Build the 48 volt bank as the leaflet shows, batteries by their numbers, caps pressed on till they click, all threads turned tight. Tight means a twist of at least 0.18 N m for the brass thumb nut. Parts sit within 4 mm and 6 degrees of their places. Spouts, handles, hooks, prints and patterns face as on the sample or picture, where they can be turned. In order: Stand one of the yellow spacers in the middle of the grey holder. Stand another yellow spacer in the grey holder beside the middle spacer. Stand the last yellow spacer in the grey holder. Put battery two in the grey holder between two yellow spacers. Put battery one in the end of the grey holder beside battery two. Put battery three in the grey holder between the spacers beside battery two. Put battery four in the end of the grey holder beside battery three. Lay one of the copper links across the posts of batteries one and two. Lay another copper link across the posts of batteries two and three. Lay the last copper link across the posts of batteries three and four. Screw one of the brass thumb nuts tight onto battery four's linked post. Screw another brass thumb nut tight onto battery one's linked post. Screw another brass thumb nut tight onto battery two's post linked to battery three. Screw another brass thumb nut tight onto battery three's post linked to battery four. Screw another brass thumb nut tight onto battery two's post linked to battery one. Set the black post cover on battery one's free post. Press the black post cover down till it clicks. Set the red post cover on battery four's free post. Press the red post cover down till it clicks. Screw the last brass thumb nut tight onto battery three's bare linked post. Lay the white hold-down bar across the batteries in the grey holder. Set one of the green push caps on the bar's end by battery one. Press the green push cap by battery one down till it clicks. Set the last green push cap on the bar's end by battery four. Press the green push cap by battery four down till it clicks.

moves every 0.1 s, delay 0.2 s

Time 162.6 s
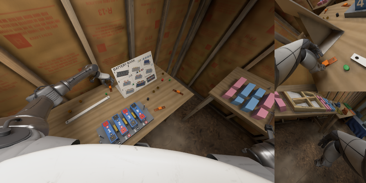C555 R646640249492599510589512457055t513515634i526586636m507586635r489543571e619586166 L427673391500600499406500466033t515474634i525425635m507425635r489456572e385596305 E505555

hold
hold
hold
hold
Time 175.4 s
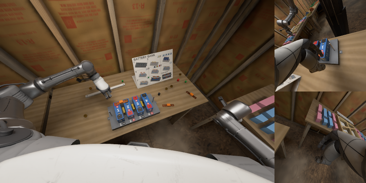C555 R639653301494600502600506505034t514526634i526575635m507575635r489543571e636597212 L435643341500600500419499559028t515472635i526427635m506428635r489457571e363579293 E505555

R492511553501485499500e495509543 L465495506500481500500
R492512553501485499500e493508542 L466495506500481500500
R492513553501485499500e491508542 L467495505500481500500
R491512553501485498500e490506542 L470494504500483500500
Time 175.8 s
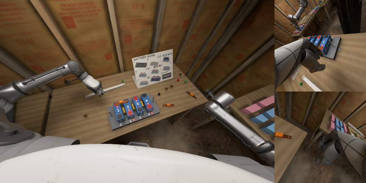C555 R636658324495600500596504526034t514525634i526575635m507575635r489543571e635601230 L421640344500600500406500533028t515472635i526427635m506428635r489457571e355572283 E505555

R491512552501485498500 L477496503500487501500
R492512552501485499500 L485497502500492501500
R492513552502485499500 L494499500500496500500
R492515549502486499500
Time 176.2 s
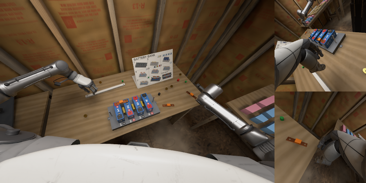C555 R633663346498600499589502546034t514525634i526575635m507575635r489543571e632603248 L408638346500600500400500509028t515472635i526427635m506428635r489457571e350566275 E505555

R493517539501489499500 L501499499
R495517527501492499500
R498515513
R499512503e494503505
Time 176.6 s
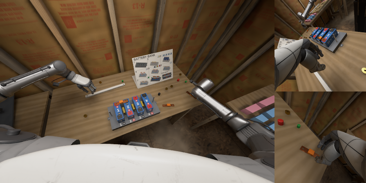C555 R630670366500600499578501562034t514525634i526575635m507575635r489543571e625605263 L407638346500600500400500506028t515472635i526427635m506428635r489457571e350565274 E505555

hold
R500502498
L500499499
hold
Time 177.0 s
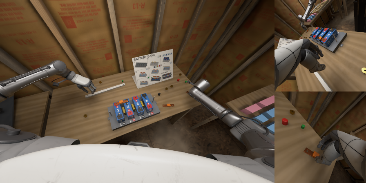C555 R629674370501600500576500565034t514525634i526575635m507575635r489543571e622606266 L407638346500600500400500506028t515472635i526427635m506428635r489457571e350565274 E505555

R500499499
hold
hold
hold
hold
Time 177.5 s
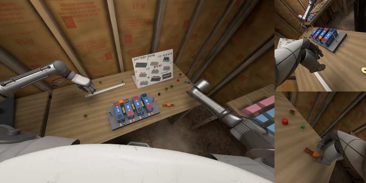C555 R629675370500600500576500565034t514525634i526575635m507575635r489543571e622606266 L407638346500600500400500506028t515472635i526427635m506428635r489457571e350565274 E505555

hold
L501499499
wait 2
R500507498
R501514497
R501517497
R500514498t500503500i500499500m500498500
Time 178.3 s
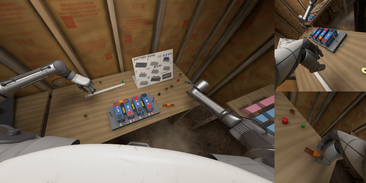C555 R629677370500600500576500565034t514525634i526575635m507575635r489543571e622607266 L407638346500600500400500506028t515472635i526427635m506428635r489457571e350565274 E505555

R500509498t501506500i500495500m500495500
R500504499m500495500
Rt501505500i500495500m500495500
Rt501504500i500495500m500495500
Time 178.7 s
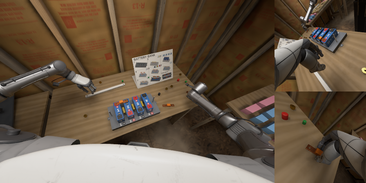C555 R629682369500600500576500565025t515530634i526572635m507571635r489543571e619609266 L407638346500600500400500506028t515472635i526427635m506428635r489457571e350565274 E505555

Rt501504500i500495500m500495500
Rt500499500i500495500m500499500
Rt500505499i499498500m500498499
Rt501513496i499496498m500495497r500501497
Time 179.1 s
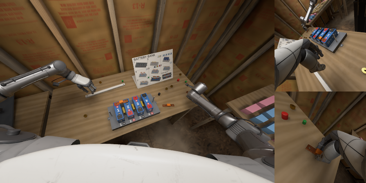C555 R629682369500600500576500565020t515532635i526568636m507568636r489543571e619609266 L407638346500600500400500506028t515472635i526427635m506428635r489457571e350565274 E505555

Rt502521493i499493497m500491496r500500497
Rt502521493i499492497r500500497
Rt502519494i499490497m499490496r500500497
R500497499t502519494r500500497
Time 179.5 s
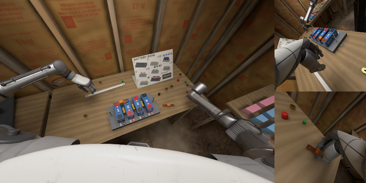C555 R629682369500600500576500565017t516534634i526568635m507567635r489544568e619609266 L407638346500600500400500506028t515472635i526427635m506428635r489457571e350565274 E505555

R500491499t502519494r500500497
R499483498t502519494i498491497r500501497
R490472495500498501500t502519494r500501497
R479465490500494501500t502519494r500501497e515489491
